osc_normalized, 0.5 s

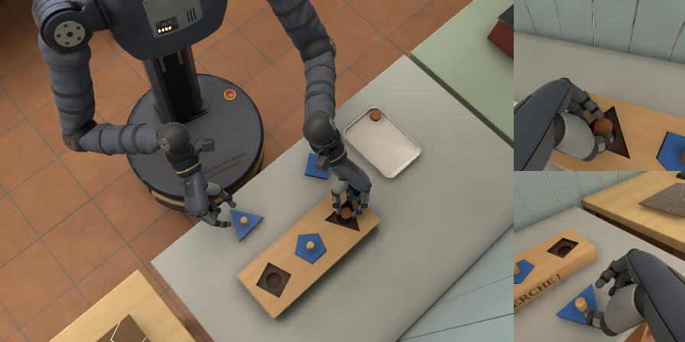R 525 -81 64, 47 53 -71, 75 -66 0, 19, tips 15 23 124, 15 70 125, 7 44 74, -10 40 66, -21 39 60. L 649 172 59, 45 -37 -81, -63 -77 0, 11, tips 16 -29 124, 15 -66 125, 7 -44 67, -10 -41 60, -22 -41 54. Base. Camera 873 -189 1254, -32 17 -93, 47 89 0

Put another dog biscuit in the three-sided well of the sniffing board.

[0.045, 0.056, -0.074, 0.000, 0.000, 0.000, 0.61, 0.000, 0.000, 0.000, 0.000, 0.000, 0.000, 0.000, 0.000, 0.000, 0.000, 0.000, 0.000, 0.000, 0.000, 0.000, 0.013, -0.009, -0.045, 0.000, 0.000, 0.000, 0.80, -0.001, 0.029, 0.012, -0.001, -0.030, 0.006, 0.000, 0.000, 0.000, 0.001, 0.000, -0.001, 0.000, 0.000, 0.000, 0.000, 0.000, 0.000]
